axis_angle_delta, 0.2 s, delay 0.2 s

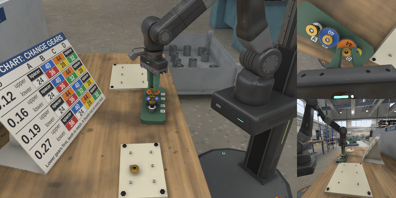R 474 -134 70, 0 0 -100, 12 -99 0, 23. Camera 924 622 529, -43 -75 -50, -87 49 0

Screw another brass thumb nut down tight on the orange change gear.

position: 0.0 0.0 0.0; rotation: 0.00 0.01 -1.00 5.5; gripper: 3.8
